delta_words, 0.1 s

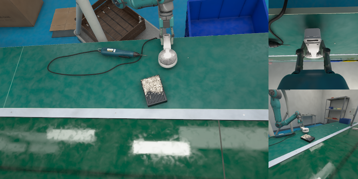R 25 903 669, -2 87 -50, 100 0 -4, 38. Camera 955, -15 90 40, 99 17 0

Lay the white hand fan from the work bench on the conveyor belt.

R up 12 tipaway 0 close 37
